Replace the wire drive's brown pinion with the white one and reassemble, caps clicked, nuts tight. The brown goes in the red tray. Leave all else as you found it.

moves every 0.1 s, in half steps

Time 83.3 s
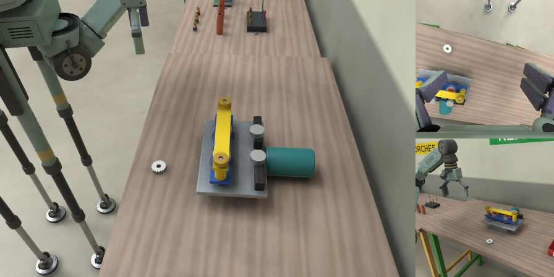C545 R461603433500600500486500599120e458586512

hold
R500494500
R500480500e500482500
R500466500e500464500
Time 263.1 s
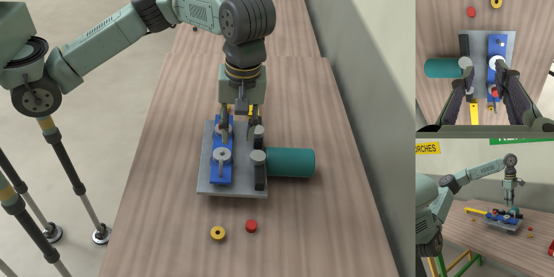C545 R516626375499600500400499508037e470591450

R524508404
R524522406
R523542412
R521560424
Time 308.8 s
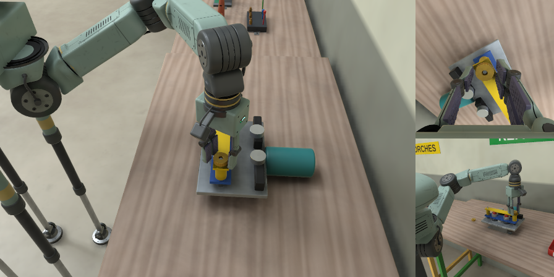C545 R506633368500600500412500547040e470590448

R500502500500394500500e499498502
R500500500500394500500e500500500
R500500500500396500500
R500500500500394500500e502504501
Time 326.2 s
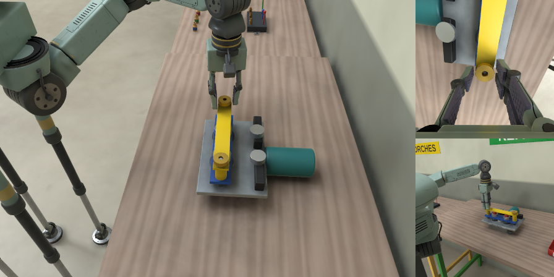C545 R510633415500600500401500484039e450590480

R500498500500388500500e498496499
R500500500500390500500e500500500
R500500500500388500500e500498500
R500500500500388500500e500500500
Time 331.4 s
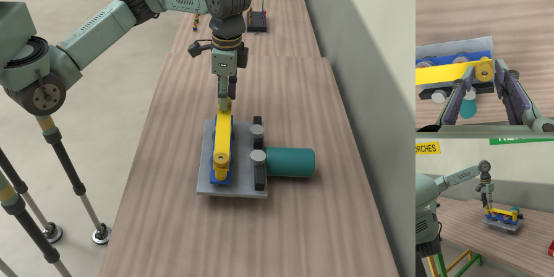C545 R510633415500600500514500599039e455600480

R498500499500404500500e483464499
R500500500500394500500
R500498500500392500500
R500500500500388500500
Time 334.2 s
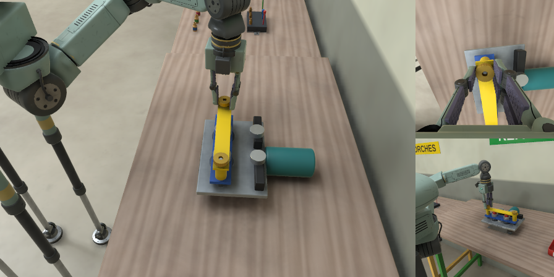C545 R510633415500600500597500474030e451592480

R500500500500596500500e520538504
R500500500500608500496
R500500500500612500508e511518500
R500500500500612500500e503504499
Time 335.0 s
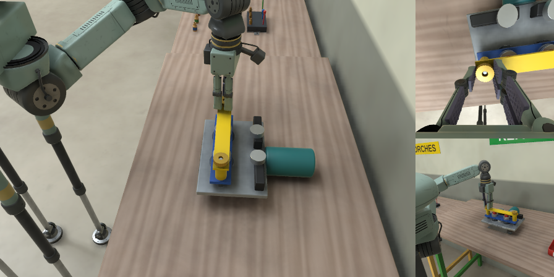C545 R510633415500600500467500406030e454599481

R500500500500610500500e501498498
R500500500500610500500e496490498
R500500500500610500500
R500500500500610500500e501500498
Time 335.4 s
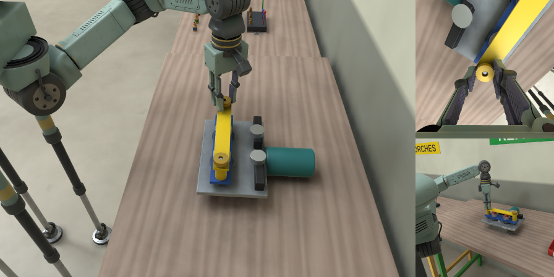C545 R510633415500600500408500461030e454599481

R500500500500608500500e501498498
R500500500500610500500e503502499
R500500500500612500500e497496501
R500500500500610500500
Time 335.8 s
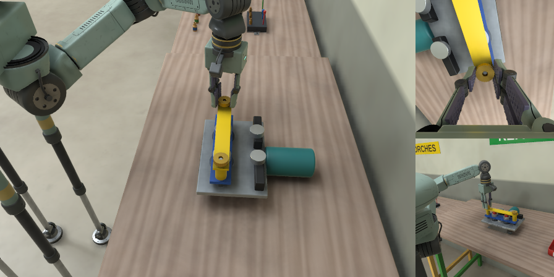C545 R510633415500600500409500542030e454598481

R500500500500608500500e501498498
R500500500500610500500e500500500
R500500500501612498500e496492500
R500500500500612500500e500500500
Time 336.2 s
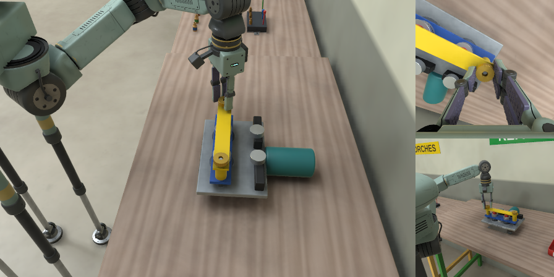C545 R510633415500600500470500595030e454598480

R500500500500608500500e500500500
R500500500500596500500e495494502
R500500500500572500500
R502500501500542500500
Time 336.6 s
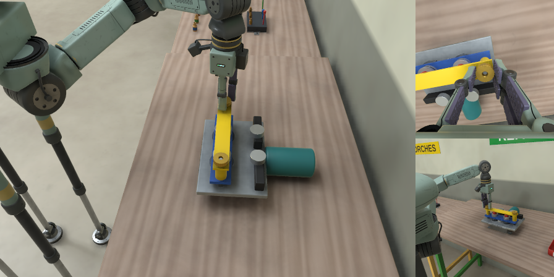C545 R510633415500600500533500595030e454598480

hold
hold
hold
R500500500500484500510
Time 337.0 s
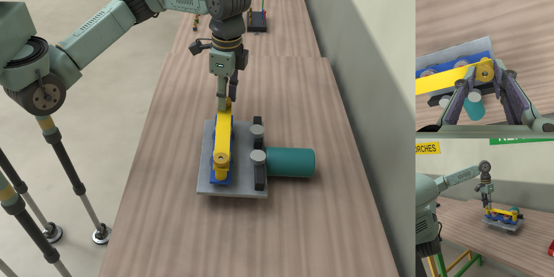C545 R510633415500600500534500594030e455599480

R500500500500462500509
R500498500501432498500
R500498500501408498500
R500500500500398500500
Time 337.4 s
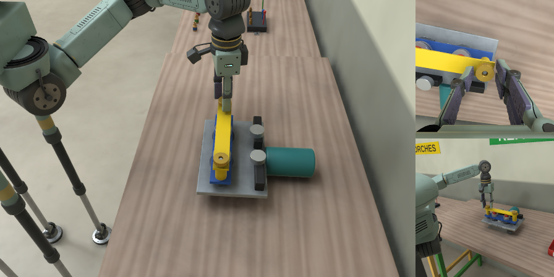C545 R510633415500600500480500598039e453595480

R500502500500398500500e480462496
R500500500498398499500e487478499
R499498502498396499500e496492500
R500500500500394500500e502504501
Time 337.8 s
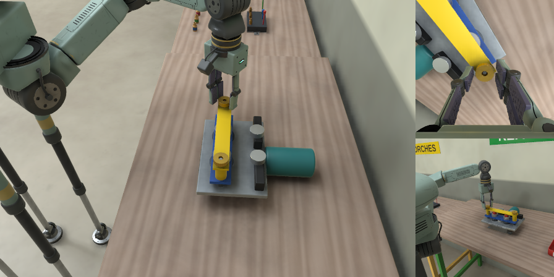C545 R510633415500600500416500555039e450590480

R500500500500394500500e501500498
R500500500500398500500e496492498
R500500500500396500500e498496499
R500500500500396500500e500498500
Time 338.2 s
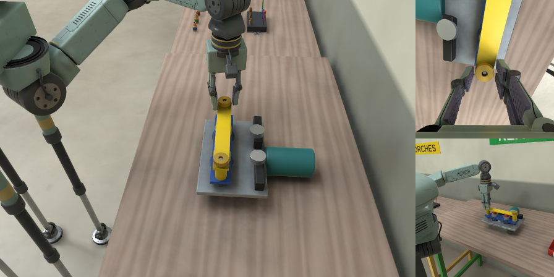C545 R510633415500600500402500480039e450589480

R500500500500398500500e502504501
R500500500500398500500e500500500
R500500500500398500500e502504501
R500500500500398500500e500500500
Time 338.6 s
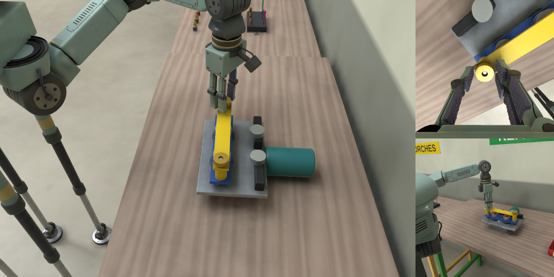C545 R510633415500600500444500417039e450590480

R500500500500396500500e500502500
R500500500500396500500e498498499
R500500500500396500500e502504501
R500500500500394500500e500500500
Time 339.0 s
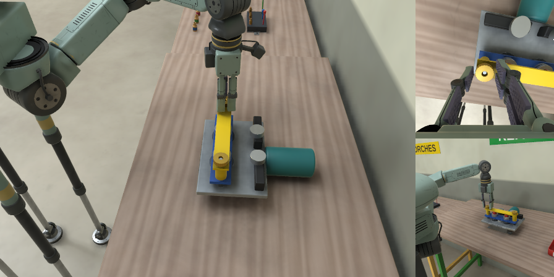C545 R510633415500600500519500402039e450590480

R500500500500396500500e502502501
R500500500500394500500
R500500500500396500500e500500500
R499500502500396500500e500502500
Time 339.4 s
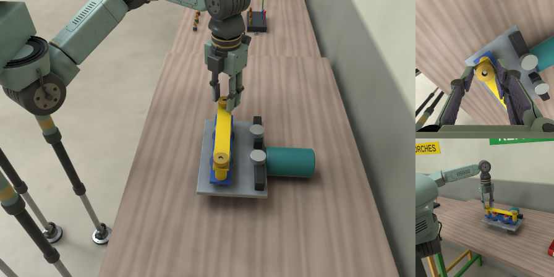C545 R510633415500600500583500444039e450589480

R500500500500402500500e504508502
R500500500500416500500
R500500500500442500483e499494497
hold
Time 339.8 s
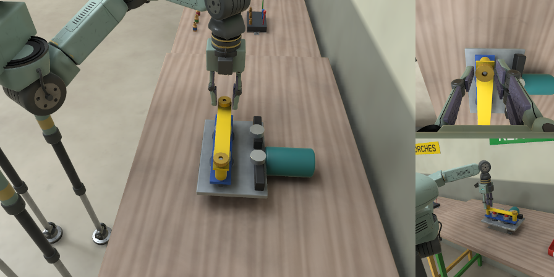C545 R510633415500600500600500496036e449589480

R500500500500498500500
R500500500500518500500
R501500498500538500500
R501500498500568500500
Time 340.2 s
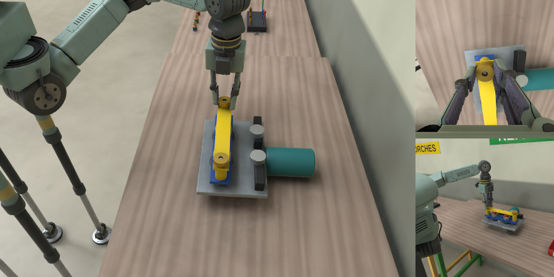C545 R510633415500600500597500475030e450590480

R500500500500598500500
R500500500500608500490
R500500500500610500500
R500500500500612500500e511522500
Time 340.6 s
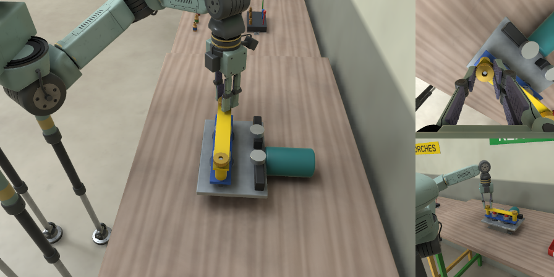C545 R510633415500600500548500412029e453597481

R500500500500608500500e504508500
R500500500500608500500e504506500
R500500500500610500500e501498498
R500500500500612500500e501498498
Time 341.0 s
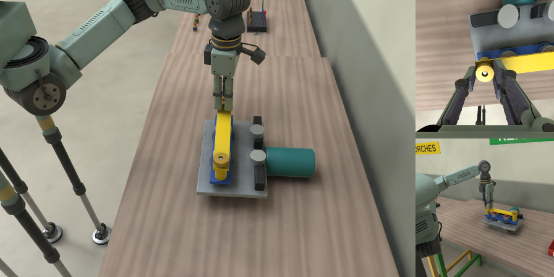C545 R510633415500600500468500405029e454599481

R500500500500612500500e498494499
R500500500500610500500
R500500500502610501500e498498499
R500500500500610500500e497498501
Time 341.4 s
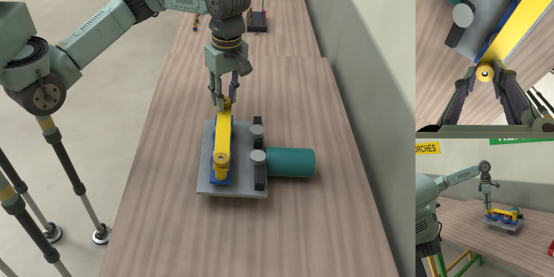C545 R510633415500600500408500460029e454599480

R500500500500612500500e500500500
R500500500500612500500e500500500
R500500500500610500500e495494502
R499500502500610500500e497496501
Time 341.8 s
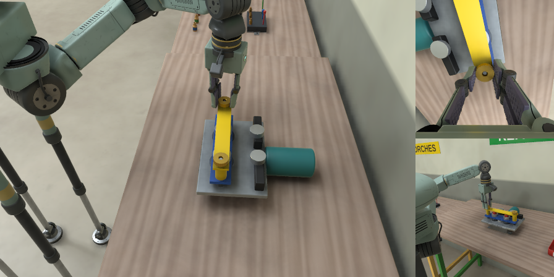C545 R510633415500600500409500542029e454598480

R499500502500612500500e502506501
R500500500500610500500e500500500
R500500500500610500500
R502500501500612500500e497498501
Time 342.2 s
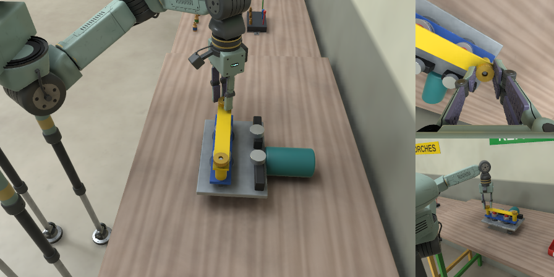C545 R510633415500600500469500595029e455599480

R502500501500608500500e497498501
R502500501500594500500
R502500501500572500500e502506501
R502500501500544500500
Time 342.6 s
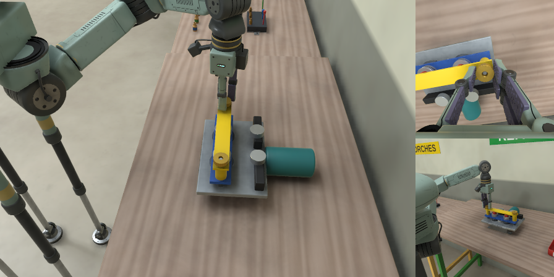C545 R510634415500600500532500595029e455600480

hold
hold
hold
R502500501500484500510
